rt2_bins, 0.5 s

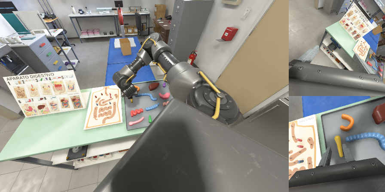R 518 -382 921, 44 -36 -82, -64 -77 0, 36. L 375 432 1214, 72 -30 -63, -13 -95 29, 110. Base. Head -50 49. Camera 100 -60 1489, 42 -51 -75, -77 -64 0

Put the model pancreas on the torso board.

0 132 120 117 117 113 127 171 128 128 128 128 128 128 0 128 128 128 128 128
